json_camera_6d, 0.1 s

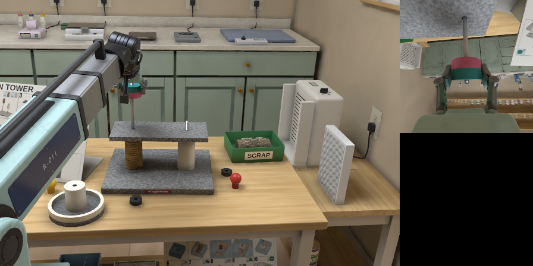R -207 -134 1305, -5 37 93, -100 -2 -5, 57. Base. Camera 1405, 3 -92 -39
{"arm": {"position": [-0.207, -0.134, 1.305], "rotation": [0.004, 0.928, -0.372, -0.999, -0.016, -0.050], "gripper": 0.057}, "base": [0.000, 0.000, 0.000]}

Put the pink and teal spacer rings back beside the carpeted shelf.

{"arm": {"position": [-0.209, -0.082, 1.326], "rotation": [0.004, 0.928, -0.372, -0.999, -0.015, -0.049], "gripper": 0.047}, "base": [0.000, 0.000, 0.000]}
